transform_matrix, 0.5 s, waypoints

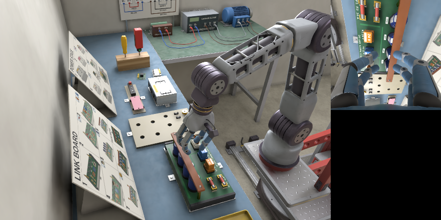R 784 66 114, 11 -3 -99, 98 15 10, 33, tips 18 -25 147, 18 25 147, -18 25 147, -18 -25 146. Base. Camera 1037 592 715, -23 -75 -62, -96 29 0
matrix: -0.144 0.984 0.109 0.784 0.989 0.147 -0.027 0.066 -0.042 0.104 -0.994 0.114; gripper: 0.033; thumb: 0.018 -0.025 0.147; index: 0.018 0.025 0.147; middle: -0.018 0.025 0.147; ring: -0.018 -0.025 0.146
base: 0.000 0.000 0.000

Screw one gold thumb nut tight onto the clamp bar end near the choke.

matrix: -0.569 0.751 0.335 0.681 0.762 0.634 -0.129 -0.100 -0.309 0.182 -0.933 0.084; index: 0.018 0.024 0.147; ring: -0.018 -0.025 0.147
